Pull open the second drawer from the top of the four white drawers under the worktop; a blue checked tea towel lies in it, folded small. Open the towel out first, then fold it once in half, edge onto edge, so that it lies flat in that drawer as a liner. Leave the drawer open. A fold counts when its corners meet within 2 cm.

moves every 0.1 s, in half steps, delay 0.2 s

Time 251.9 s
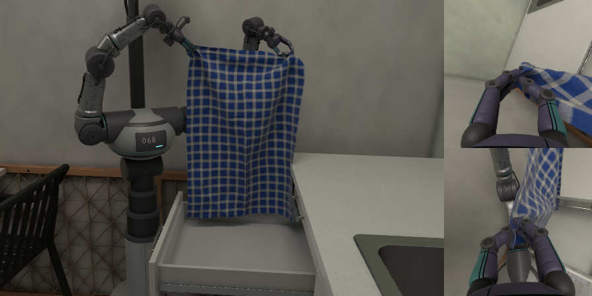C516 R475515597566558549540529413000t500494597i508499597m492501598e404525569 L558517606578547459439572468000t500505596i508498598m492498597e517549640

R492498497e494500490 L492504464496488500500
R493500494 L502504456e505496474
R497500493 L507504454498500501500
R499500492 L509504453
R500498494 L508502460
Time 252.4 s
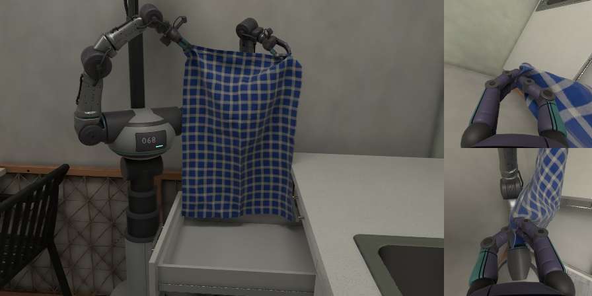C516 R473515596566557549540529413000t500494597i508499597m492501598e403526567 L557518597580547463441571461000t500505596i508498598m492498597e518549635

R500498496 L505502470
L504502483
hold
hold
L498498501
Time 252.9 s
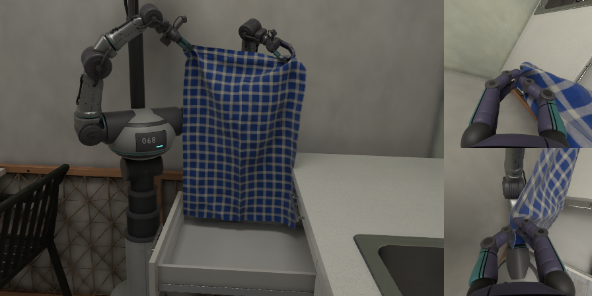C516 R473515594566557549540529413000t500494597i508499597m492501598e403526566 L559519590580547463441571461000t500505596i508498598m492498597e518548632

hold
hold
hold
hold
hold
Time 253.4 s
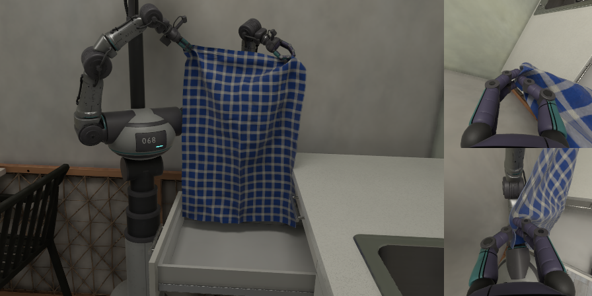C516 R473515595566557549540529413000t500494597i508499597m492501598e403526566 L558519590580547463441571461000t500505596i508498598m492498597e518548632

hold
hold
hold
hold
hold
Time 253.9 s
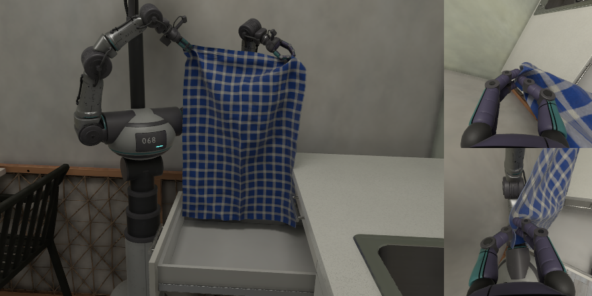C516 R473515595566557549540529413000t500494597i508499597m492501598e403526566 L558519590580547463441571461000t500505596i508498598m492498597e518548632

hold
hold
hold
hold
hold
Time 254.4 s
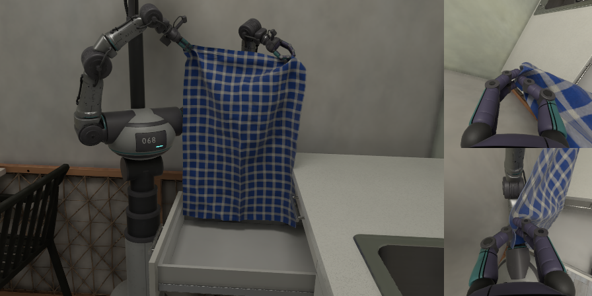C516 R473515595566557549540529413000t500494597i508499597m492501598e403526566 L558519590580547463441571461000t500505596i508498598m492498597e518548632

hold
hold
hold
hold
hold
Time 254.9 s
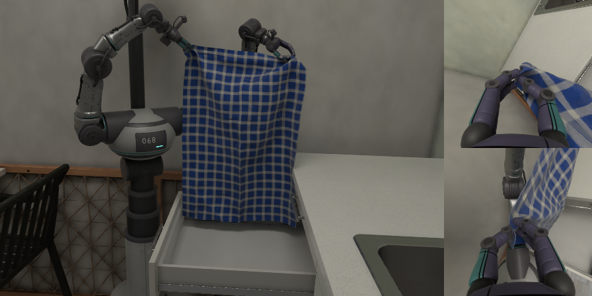C516 R473515595566557549540529413000t500494597i508499597m492501598e403526566 L558519590580547463441571461000t500505596i508498598m492498597e518548632

hold
hold
hold
hold
hold
hold
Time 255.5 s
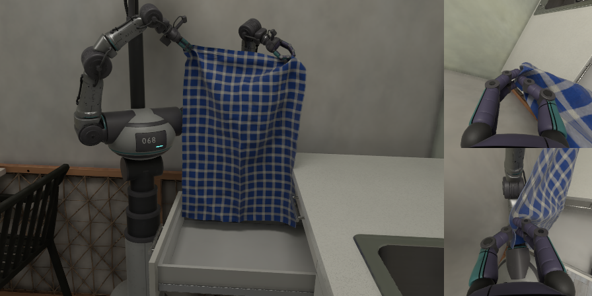C516 R473515595566557549540529413000t500494597i508499597m492501598e403526566 L558519590580547463441571461000t500505596i508498598m492498597e518548632

hold
hold
hold
hold
hold
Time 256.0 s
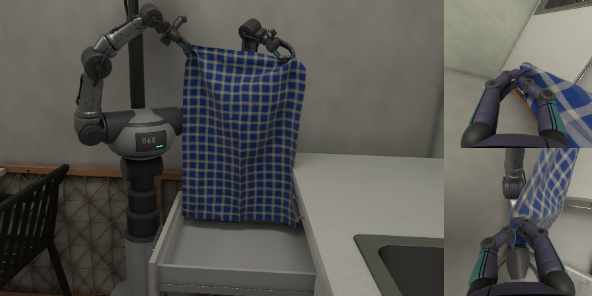C516 R473515595566557549540529413000t500494597i508499597m492501598e403526566 L558519590580547463441571461000t500505596i508498598m492498597e518548632

hold
R499502498 L499502498
R499512492498500501500 L499510487499502503500
R498524484 L499520477499504507500
R497538475496502501500 L500528468499506509500
R497548465492504501500 L500536461497506510500
